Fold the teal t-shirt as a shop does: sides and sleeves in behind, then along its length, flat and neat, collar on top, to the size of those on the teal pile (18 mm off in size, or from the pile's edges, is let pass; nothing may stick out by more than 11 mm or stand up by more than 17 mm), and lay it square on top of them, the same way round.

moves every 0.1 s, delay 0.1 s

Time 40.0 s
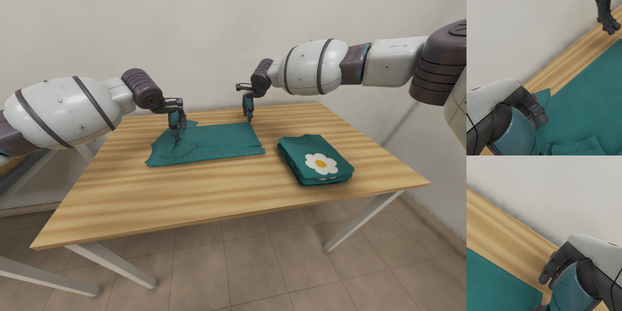C542 R523598436500600500483500599036t521529653i530586655m506586654e606515328 L447593398501600503498503400053t521481654i530406655m506407655e369547284 E490542

L493496518500497501500t500491500i500506500m500505500
L493497520500497501500t500498499i500505499m500503499
L493499522500497500500t501488497i500512497m500507498e511496512
L492500523500497500500t500498500i500501500m500501500e510495510
L492500524500497500500t500496500i500502500m500501500
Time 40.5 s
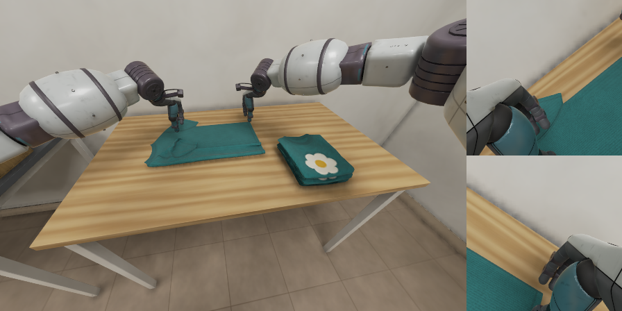C542 R523598435500600500483500599036t521529653i530586655m506586654e606515328 L442591409500600502504502400029t522468652i530419653m506416654e375545289 E490542

L492501525500497500500t499503501i500495501m500498501
L492503526500497500500
L492504527500497500500
L493504527500497501500t500501500m500499500
L493505526500497501500e518499513
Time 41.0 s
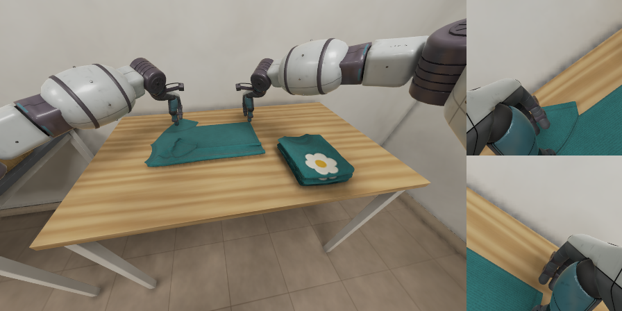C542 R523598435500600500483500599036t521529653i530586655m506586654e606515328 L438593423501600500509500400034t521470653i530414654m506415655e384546297 E490542

L493505526501497500500e518498513
L493505526501497500500
L493505525
L494506523500498501500
L495506522
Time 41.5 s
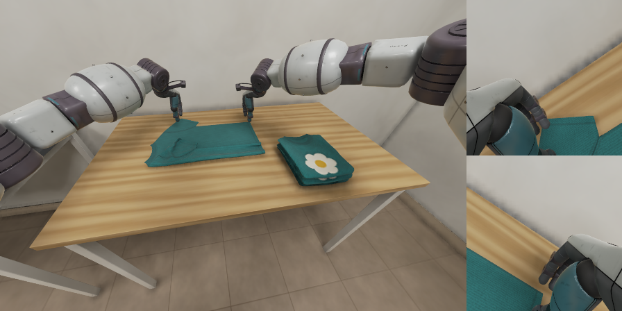C542 R522599436500600500483500599036t521529653i530586655m506586654e606515328 L435596437500600500513500401035t521470653i530414654m506414654e395546305 E490542

L496505520501498500500
L495505517501498500500
L497503510
hold
hold
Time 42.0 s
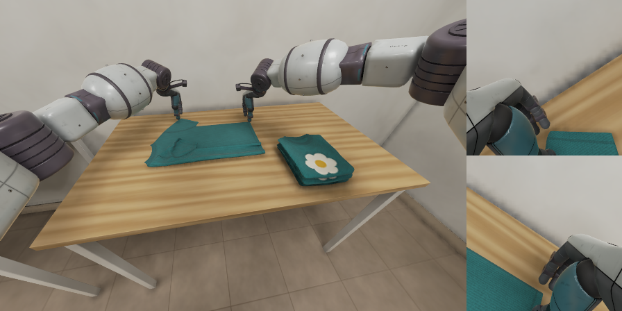C542 R522599436500600500483500599036t521529653i530586655m506586654e606515328 L433598445501600500516499401035t521470653i530414654m506414654e403547309 E490542

hold
R499505500 L500504500
R498510500 L501508500501500501500
R497513500 L501510501
R497511501 L501509500501500500500
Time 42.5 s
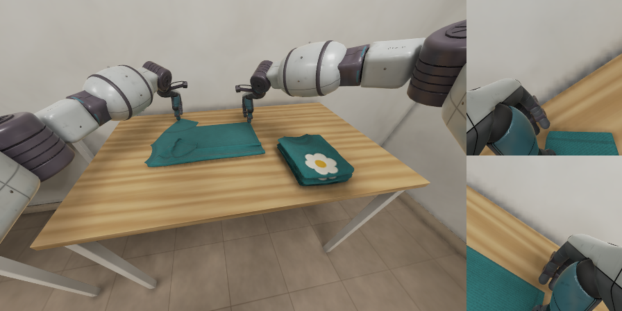C542 R522601435500600500483500599036t521529653i530586655m506586654e605516329 L433600445499600501516501401035t521470653i530414654m506414654e403548309 E490542

R497511500501500500500 L501508500e497501497
R497510500 L501508500502500500500
R498508500 L501505500
R499505500 L500505500
R500504500 L500503500
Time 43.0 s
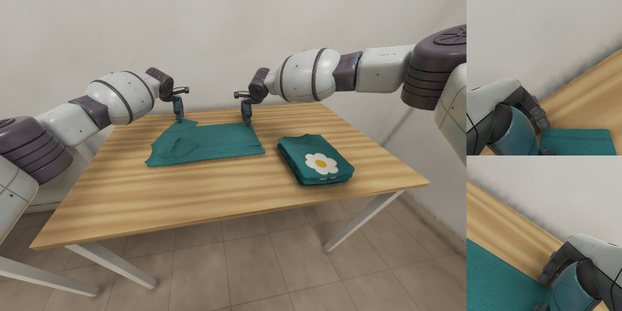C542 R521606435500600501483499599036t521529653i530586655m506586654e604518330 L433604445500600503516503401035t521470653i530414654m506414654e402549308 E490542

R500503500 L500503500
L500502500
R500501500
hold
hold
R500502500 L500501500
R500503500 L500503500
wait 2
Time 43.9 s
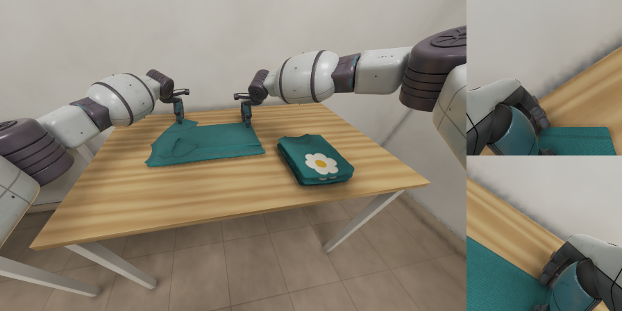C542 R521607436500600501483499599035t521530653i530586655m506586654e604518330 L433605445500600503516503401035t521469653i530414654m506414654e402550308 E490542

Lt500501501
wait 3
R501503500t500503500i500497500m500497500 L500503499t500499500i500502500m500503500
R501503498t501508499i500494499m500498500 L500503498t501492498i500504499m500502499
Rt502520495i500487496m500494498 L500503498t502481495i499511497m500506498
R501503498t503531490i500481494m500490497 L501502498t503471491i499517495m500509497
